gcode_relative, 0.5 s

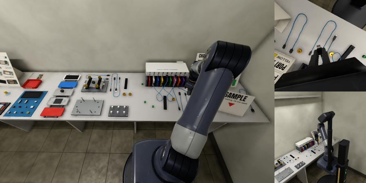R 495 -236 911, -11 -11 -99, -67 75 -1, 15. Base. Head 0 52. Camera 16 153 1541, 61 0 -79, 0 -100 0

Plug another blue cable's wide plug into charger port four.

G91 G1 X61.5 Y6.9 Z107.8 A-2.3 B2.3 C47.7 S0.0
